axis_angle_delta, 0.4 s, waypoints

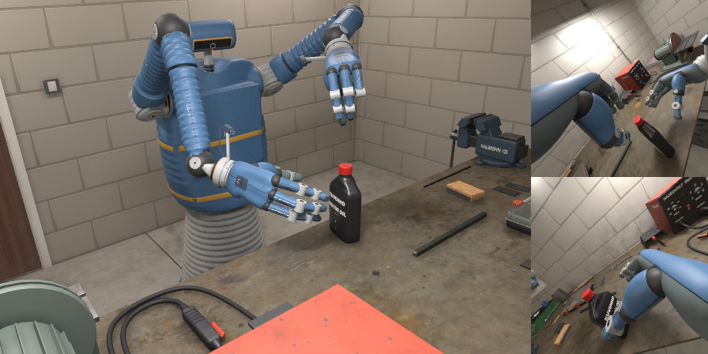R 815 -156 1077, 28 90 -34, 95 -30 0, 149, tips 27 -13 198, 37 162 200, 6 162 200, -22 164 194. L 772 26 1245, 39 -16 -91, -69 60 -41, 64, tips 27 -30 198, 42 -120 199, 11 -120 199, -18 -65 106. Camera 1693 -902 1594, -76 53 -38, 59 81 -5

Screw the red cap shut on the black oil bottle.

done
